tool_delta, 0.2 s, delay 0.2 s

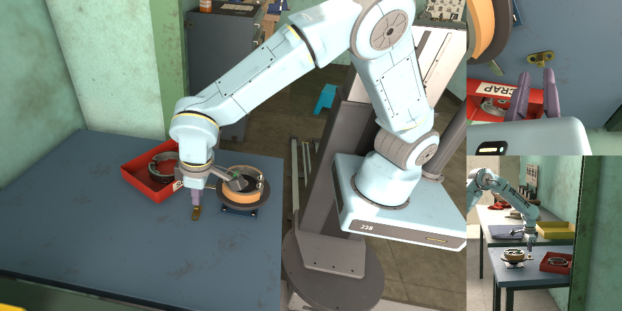R -58 434 405, -2 100 0, -16 0 -99, 20. Camera 1273, 3 61 79, 100 -6 0

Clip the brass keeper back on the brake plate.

R497501509500502500500
